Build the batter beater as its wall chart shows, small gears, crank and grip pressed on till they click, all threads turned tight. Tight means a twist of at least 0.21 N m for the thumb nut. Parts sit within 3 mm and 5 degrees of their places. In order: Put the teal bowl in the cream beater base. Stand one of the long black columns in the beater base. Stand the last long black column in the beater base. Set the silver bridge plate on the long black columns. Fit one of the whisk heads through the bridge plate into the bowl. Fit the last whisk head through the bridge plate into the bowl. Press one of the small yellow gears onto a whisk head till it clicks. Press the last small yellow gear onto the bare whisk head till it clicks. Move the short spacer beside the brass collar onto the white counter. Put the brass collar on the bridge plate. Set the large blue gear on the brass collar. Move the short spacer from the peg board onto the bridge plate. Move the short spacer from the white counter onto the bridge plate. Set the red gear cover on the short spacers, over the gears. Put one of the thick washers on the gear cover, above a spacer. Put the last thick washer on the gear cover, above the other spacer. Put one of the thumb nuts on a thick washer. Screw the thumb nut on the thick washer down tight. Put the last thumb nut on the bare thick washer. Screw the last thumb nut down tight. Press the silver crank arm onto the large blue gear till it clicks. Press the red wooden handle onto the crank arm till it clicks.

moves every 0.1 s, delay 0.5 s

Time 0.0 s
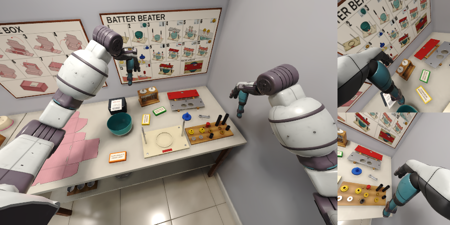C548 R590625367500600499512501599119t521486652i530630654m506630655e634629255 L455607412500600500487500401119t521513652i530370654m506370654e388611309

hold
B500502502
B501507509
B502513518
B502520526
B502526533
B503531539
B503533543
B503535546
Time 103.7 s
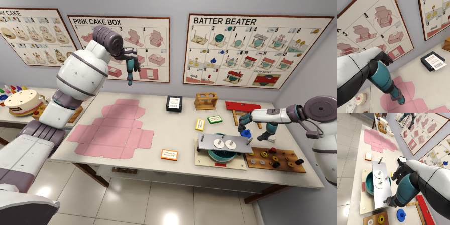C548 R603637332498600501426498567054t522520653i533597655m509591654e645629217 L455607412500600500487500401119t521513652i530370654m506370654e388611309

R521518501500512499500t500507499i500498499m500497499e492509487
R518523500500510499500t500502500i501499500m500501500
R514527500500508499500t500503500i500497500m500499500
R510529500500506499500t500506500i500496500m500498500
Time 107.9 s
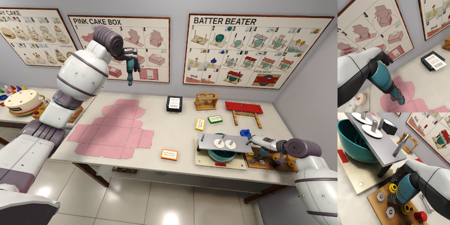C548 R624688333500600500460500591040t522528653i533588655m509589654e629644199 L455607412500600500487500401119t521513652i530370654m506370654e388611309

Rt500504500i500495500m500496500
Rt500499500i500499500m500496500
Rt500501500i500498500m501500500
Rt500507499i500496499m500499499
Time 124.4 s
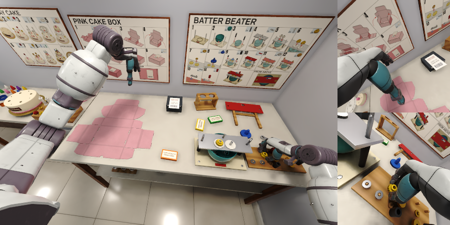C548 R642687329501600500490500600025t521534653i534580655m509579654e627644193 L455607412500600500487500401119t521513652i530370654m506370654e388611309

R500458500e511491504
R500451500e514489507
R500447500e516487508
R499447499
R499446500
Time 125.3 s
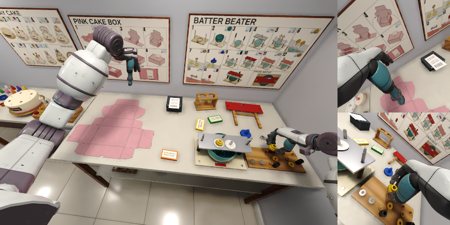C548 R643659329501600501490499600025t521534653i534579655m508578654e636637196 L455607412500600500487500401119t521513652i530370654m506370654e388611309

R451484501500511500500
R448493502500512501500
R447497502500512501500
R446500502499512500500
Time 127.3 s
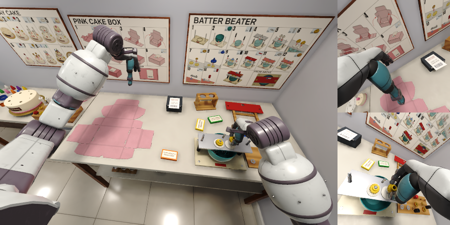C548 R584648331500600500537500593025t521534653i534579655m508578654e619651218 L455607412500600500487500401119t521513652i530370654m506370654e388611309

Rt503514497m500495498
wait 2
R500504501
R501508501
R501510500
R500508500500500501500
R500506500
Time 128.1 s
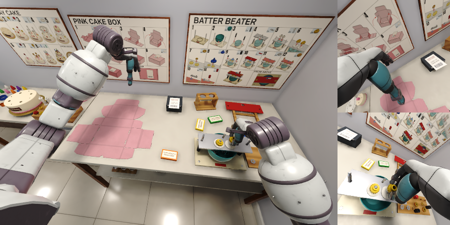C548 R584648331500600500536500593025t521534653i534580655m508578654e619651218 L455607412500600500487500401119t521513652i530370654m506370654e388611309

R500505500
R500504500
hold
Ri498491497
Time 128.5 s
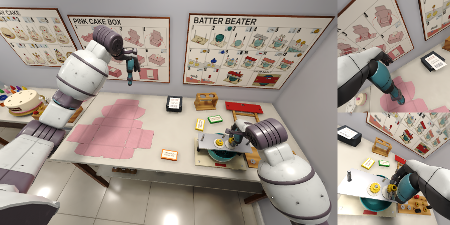C548 R584651331500600500536500593025t521534653i534580655m509578654e619652215 L455607412500600500487500401119t521513652i530370654m506370654e388611309

hold
Rt503518495i498489497m500494497
R500503500t504530490i497484495m500488495
R500506500t505537486i497480493m500485493
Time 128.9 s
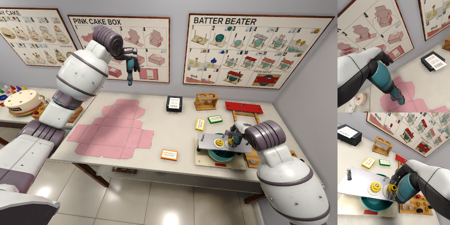C548 R584653331500600500536500593025t521534653i534580655m509578654e618652214 L455607412500600500487500401119t521513652i530370654m506370654e388611309

R500508500t505537486m499485493
R500508500t505538486i497478493m499483493
R500509500
R500509500
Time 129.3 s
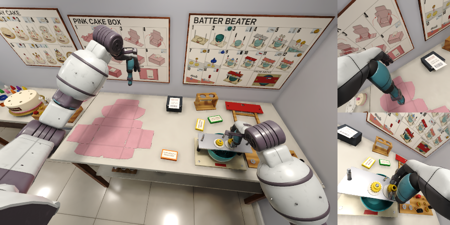C548 R584653331500600500536500593024t521534653i534579655m509578654e618652214 L455607412500600500487500401119t521513652i530370654m506370654e388611309

R500509500
R500512501t505537485m499482492
R501514501
R501516501
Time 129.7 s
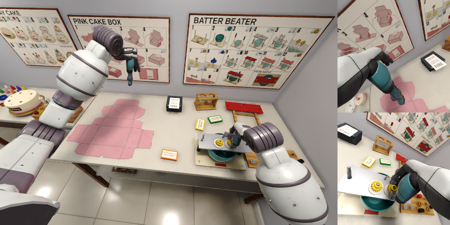C548 R584656331499600500536500593022t521535653i534578655m509578654e618652212 L455607412500600500487500401119t521513652i530370654m506370654e388611309

hold
hold
hold
hold
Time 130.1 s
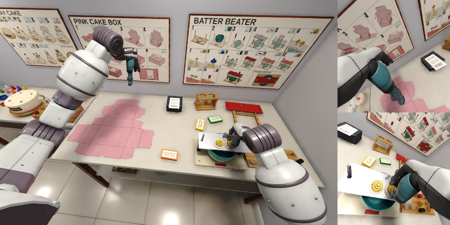C548 R584657332500600500537500593018t520538652i534575654m509577654e618652213 L455607412500600500487500401119t521513652i530370654m506370654e389611310

R501512501
R501509501
R501505501
R500501501
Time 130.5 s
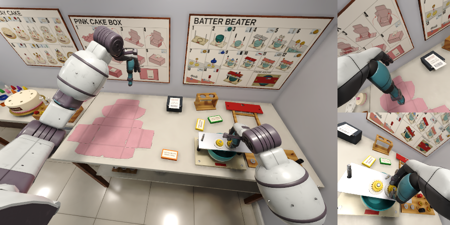C548 R585657332500600500537500593018t520538652i534575654m509577654e618653213 L455608412500600500487500401119t521513652i530370654m506370654e389611310

R500498501500500500500
R501497501
R501497501
hold
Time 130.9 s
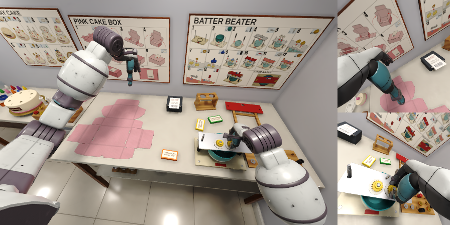C548 R584657331500600500537500593018t520538652i534575654m509577655e618652212 L455608412500600500487500401119t521513652i530370654m506370654e388611309

hold
hold
hold
Rt509536486m498480491
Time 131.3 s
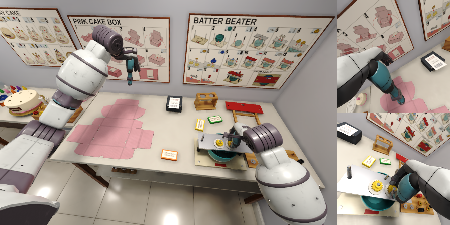C548 R584656331500600499537501593018t518538652i534575654m510578655e617652213 L455607412500600500487500401119t521513652i530370654m506370654e388611309

hold
hold
hold
hold
R500504501
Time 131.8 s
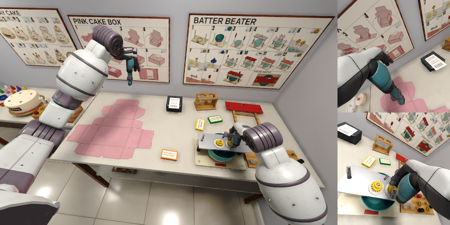C548 R584656331500600499537501593017t518538652i534575654m509577655e617652213 L455607412500600500487500401119t521513652i530370654m506370654e388611309

R500507501
R500509501
R500510502
R500512503
R500515503t506537485m499482491
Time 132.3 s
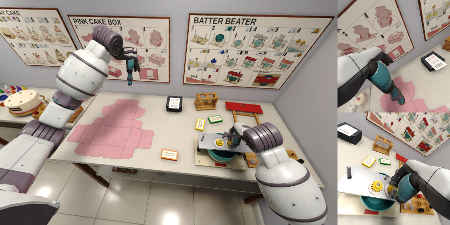C548 R584656331500600500537501593017t519538652i534575654m509576655e617652213 L455607412500600500487500401119t521513652i530370654m506370654e388611309

R500517503
R500519504
R500519504
hold
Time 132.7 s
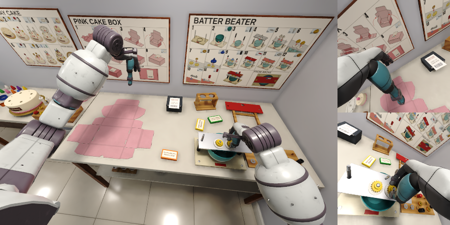C548 R584657332500600500537500593017t520538652i534575654m509576655e617653214 L455607412500600500487500401119t521513652i530370654m506370654e388611310

hold
hold
hold
R500514503
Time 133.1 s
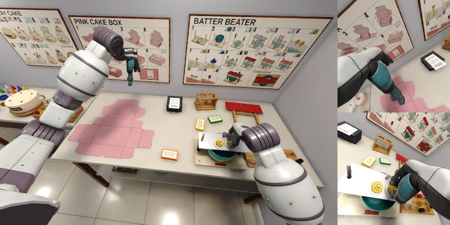C548 R585657333500600500537500593018t518537652i534574654m508576654e617653214 L455607412500600500487500401119t521513652i530370654m506370654e389611310

R500510503
R500506503e503498497
R500501503
R500498503
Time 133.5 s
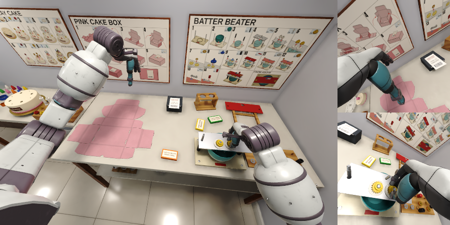C548 R584657332500600500537500593017t518537652i534573654m508576654e617653214 L455608412500600500487500401119t521513652i530370654m506370654e389611310

R500497502
R500500501m500481491
hold
hold
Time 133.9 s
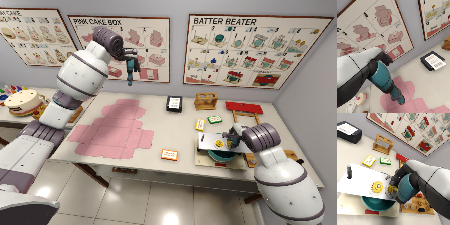C548 R584657331500600499537501593017t518537652i534574654m508576654e618652214 L455607412500600500487500401119t521513652i530370654m506370654e388611309

hold
hold
hold
hold
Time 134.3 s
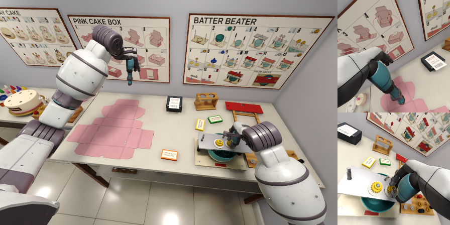C548 R584655332500600499537501593013t520541652i534571653m509576655e618652214 L455607412500600500487500401119t521513652i530370654m506370654e388611309

R500503501
R500505501t506533487i497485494m498481490
Rt504523493i498492497m499488494
Rt503503499i500506500m499501497
Rt502489501i501515501m500511499
Rt502487501i501517501m500512500
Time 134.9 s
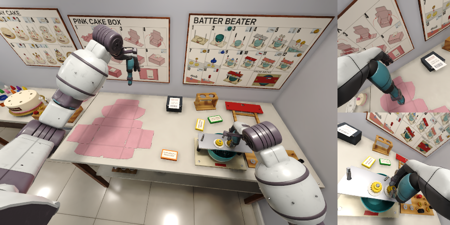C548 R584655332500600500537500593013t520541652i534571653m510577655e618652214 L455607412500600500487500401119t521513652i530370654m506370654e388611309

Rt502487501i500514501
Rt501490501i499505501
Rt500497500
Rt500502500
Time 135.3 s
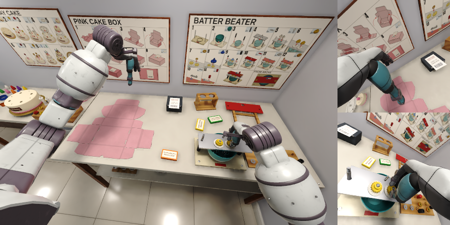C548 R584656332500600500537500593015t520539652i534573653m509577653e618652214 L455607412500600500487500401119t521513652i530370654m506370654e388611310

hold
hold
R500492500
R500481500t500501500i500496499m500498500
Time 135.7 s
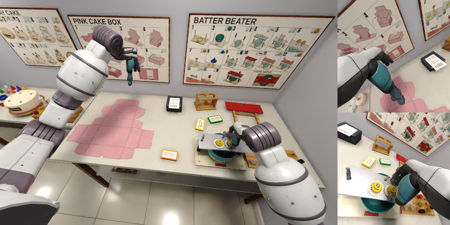C548 R584656332500600500537500593044t522525653i534589655m509589654e618652213 L455607412500600500487500401119t521513652i530370654m506370654e388611309

R501467500t499505500i500494499m500495500
R504459499i500495500
R517459497t499500500i500501500m501500500
R533468495t501507499i500497500m500497499
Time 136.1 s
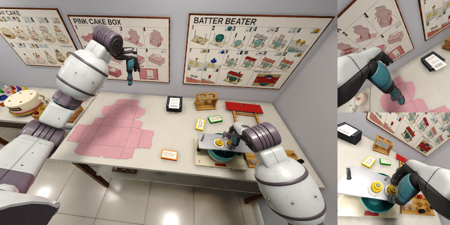C548 R584656332500600500537500593041t522527653i534589655m509589654e618652214 L455607412500600500487500401119t521513652i530370654m506370654e388611309

R545487493t500501500i500499500m500499500
R551505493t500503500i500498500m499498500
R553516492t500498500i500501500
R552518492t500499500
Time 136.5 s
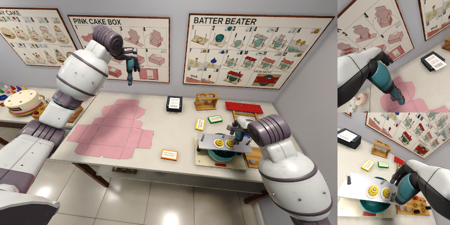C548 R585642332500600500537500593032t521531653i534583655m509584654e621649222 L455607412500600500487500401119t521513652i530370654m506370654e388611309

R551519492
R551520493
R552519493
R552519492
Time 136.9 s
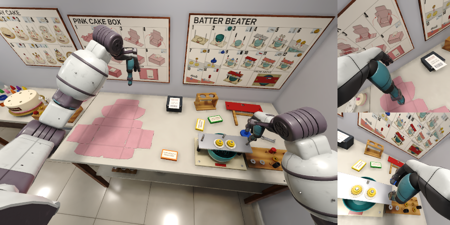C548 R604638329499600499537501593029t521534653i534582655m509583654e629644212 L455607412500600500487500401119t521513652i530370654m506370654e388611309

R551519492
R551520492
R551519493
R551519493
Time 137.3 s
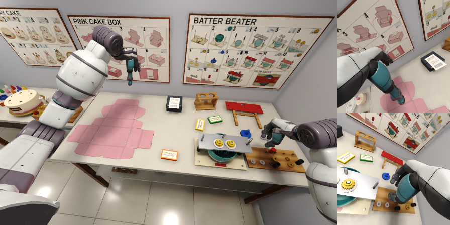C548 R626646326499600499537501593030t521533653i534583655m509583654e632641198 L455607412500600500487500401119t521513652i530370654m506370654e388611309

R551519493
R551520492
R551519492
R549518493
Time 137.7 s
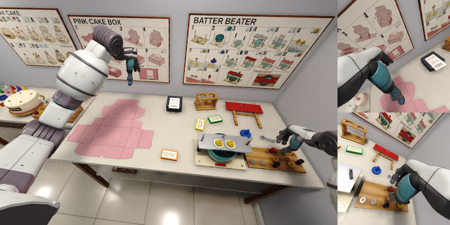C548 R648654322499600499537501593030t521533653i534583655m509583654e634637190 L455607412500600500487500401119t521513652i530370654m506370654e388611309

R540519494
R528520496501500499500
R515519498
R506517499
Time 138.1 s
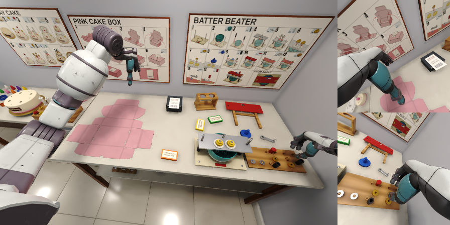C548 R669662319499600499537501593030t521533653i534583655m509583654e637634187 L455607412500600500487500401119t521513652i530370654m506370654e388611309

R501512499
R500508500
R499504500
R499502500
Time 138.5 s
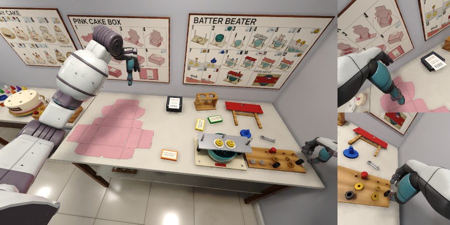C548 R685670317499600500536500593030t521533653i534583655m509583654e637633187 L455607412500600500487500401119t521513652i530370654m506370654e388611309

hold
hold
hold
hold
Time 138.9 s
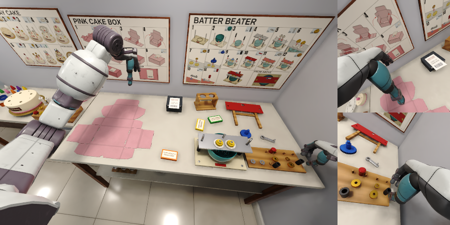C548 R686675317500600500536500593030t521533653i534583655m509583654e636634187 L455607412500600500487500401119t521513652i530370654m506370654e388611309

hold
R499507501
R499515501499500500500
R499519501
R499517501
R499513500
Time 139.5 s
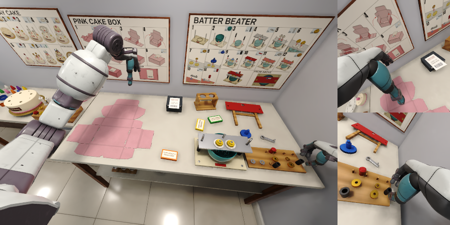C548 R685675317500600500537500593030t521533653i534583655m509583654e636634187 L455607412500600500487500401119t521513652i530370654m506370654e388611309

R500509500
hold
hold
hold
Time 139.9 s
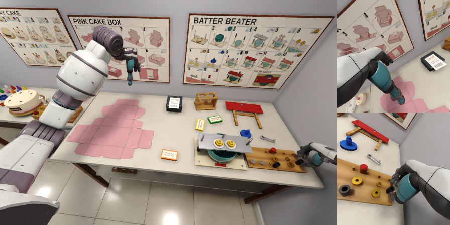C548 R685682317500600499537501593030t521533653i534583655m509583654e635636188 L455607412500600500487500401119t521513652i530370654m506370654e388611309

Rt500503500i500497500m501497500
Rt500504500i500495500m501496500
Rm500496500
Rt500503500i500495500m500495500
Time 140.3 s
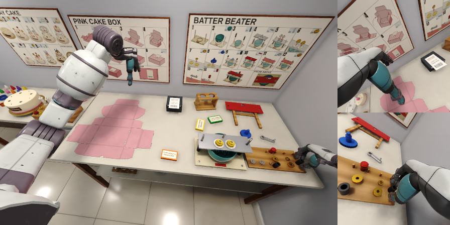C548 R685684317500600499537500593030t521533653i534583655m509583654e634637188 L455607412500600500487500401119t521513652i530370654m506370654e388611309

Rt500503500i500495500m500496500
Rt500503500i500495500m500495500
Rt500503500i500495500m500495500
Rt500504500i500497500m500495500
Rt500499500i500500499m500495500
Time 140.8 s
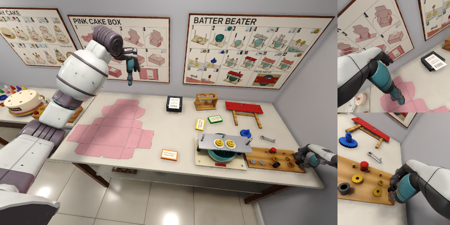C548 R685684317500600499537500593022t522537653i534579655m509579654e634637188 L455607412500600500487500401119t521513652i530370654m506370654e388611309

Rt500503499i499498499m500499499
Rt501509497i499495498m499498498
Rt501511497
Ri499495499m500497499
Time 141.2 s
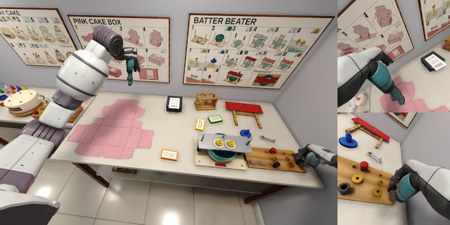C548 R685684317500600499537500593014t522539653i534574655m509573654e634637188 L455607412500600500487500401119t521513652i530370654m506370654e388611309

Rm500497499
Ri499494498
hold
hold
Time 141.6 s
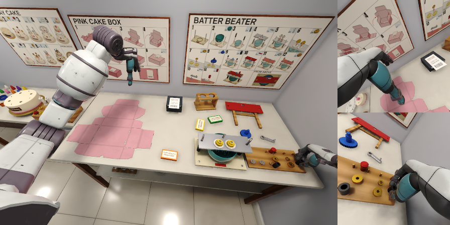C548 R685684317500600499537501593012t521540653i534573654m509571654e634637188 L455607412500600500487500401119t521513652i530370654m506370654e388611309

R500496500t502509498
R500491500m500496498
R500485500t502510497i499494498
R500480501t502511497
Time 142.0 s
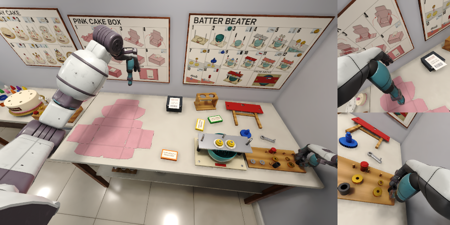C548 R685684317500600499537500593011t521541652i534573654m509571654e634637188 L455607412500600500487500401119t521513652i530370654m506370654e388611309

R499472506500498500500i498493498
R498467514500496500500
R496476531500491500500t502512497m500495498
R494492546499487500500i499492498
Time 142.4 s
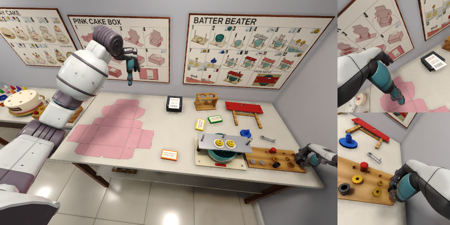C548 R685682317500600499537501593011t521541653i534573654m509571654e635636188 L455607412500600500487500401119t521513652i530370654m506370654e388611309

R493500555500484500500
R493501557500484500500e510493553
R492501556501484500500e505495557
R491502555501484500500e501496558
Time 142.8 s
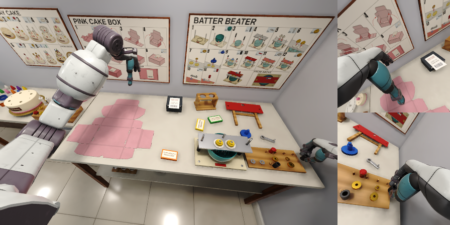C548 R684670322500600500533500595011t521541653i534573655m509571654e641631193 L455607412500600500487500401119t521513652i530370654m506370654e388611309

R492508553501484500500
R493515548501486500500
R495521536501490500500
R496527521501494500500
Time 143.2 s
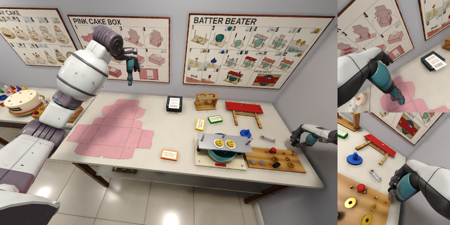C548 R681670344501600499511501599010t521541653i534572655m509571654e646627215 L455607412500600500487500401119t521513652i530370654m506370654e388611309

R498526508
R499519502501499500500
R500513500
R500510500
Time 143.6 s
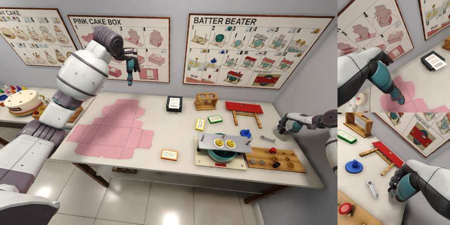C548 R679674365501600499489501599010t521541653i534572655m509571654e644626237 L455607412500600500488500401119t521513652i530370654m506370654e388611309

R500507500
R500505500
R500504500
R500503500t502509498i498494498m499496499
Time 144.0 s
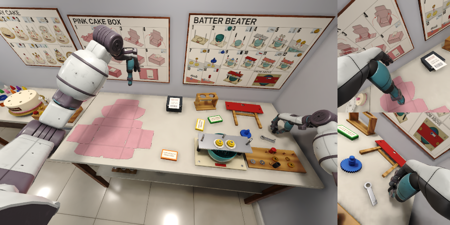C548 R678683369500600500485500599010t521541653i534572655m509571654e641628241 L455607412500600500487500401119t521513652i530370654m506370654e388611309

Rt501503499i499498499m500499499
Rt500499500i500501500m500501500
hold
Ri500501500m500501500
